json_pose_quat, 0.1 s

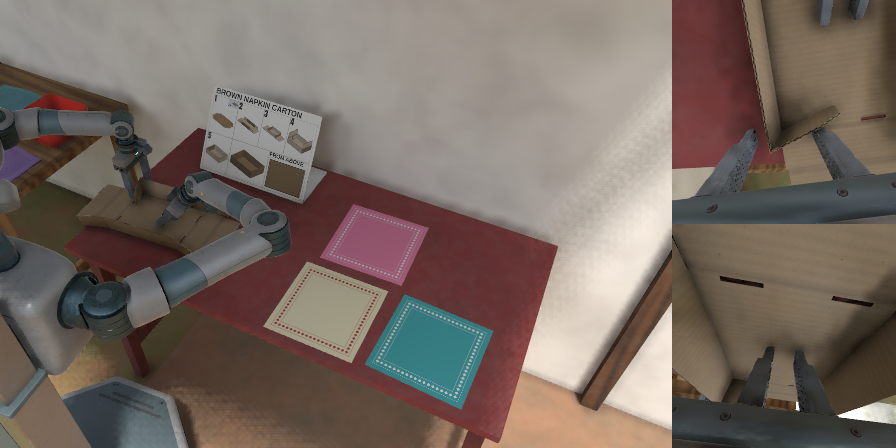R 578 -11 820, 0 64 -76, -100 -1 0, 28. L 668 132 834, 0 0 -100, -100 1 0, 76. Base. Camera -519 -985 2158, 67 23 -70, 34 -94 2
{"right": {"position": [0.578, -0.011, 0.820], "rotation": [0.243, -0.667, 0.662, 0.242], "gripper": 0.028}, "left": {"position": [0.668, 0.132, 0.834], "rotation": [0.000, -0.702, 0.712, -0.001], "gripper": 0.076}, "base": [0.000, 0.000, 0.000]}

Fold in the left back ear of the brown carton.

{"right": {"position": [0.577, -0.014, 0.810], "rotation": [0.234, -0.669, 0.664, 0.237]}, "left": {"position": [0.670, 0.118, 0.833], "rotation": [-0.001, -0.703, 0.711, -0.001]}}
